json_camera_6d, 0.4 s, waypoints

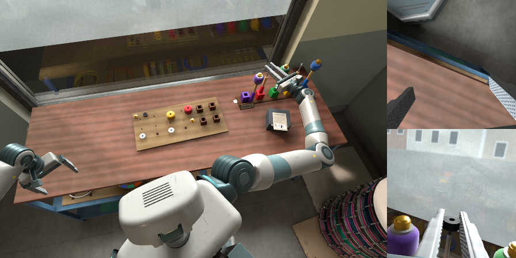R 410 -339 1227, -54 -71 45, 84 -47 26, 25. L -560 216 946, 1 49 87, -74 59 -32, 128. Base. Camera 1176, -1 -49 -87
{"right": {"position": [0.410, -0.339, 1.227], "rotation": [-0.029, -0.517, -0.856, 0.842, -0.474, 0.258], "gripper": 0.025}, "left": {"position": [-0.560, 0.216, 0.946], "rotation": [0.669, 0.642, -0.373, -0.743, 0.586, -0.324], "gripper": 0.128}, "base": [0.000, 0.000, 0.000]}

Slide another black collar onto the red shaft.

{"right": {"position": [0.411, -0.332, 1.238], "rotation": [-0.028, -0.517, -0.855, 0.842, -0.473, 0.258], "gripper": 0.016}, "left": {"position": [-0.560, 0.216, 0.945], "rotation": [0.669, 0.643, -0.373, -0.743, 0.586, -0.324], "gripper": 0.128}, "base": [0.000, 0.000, 0.000]}
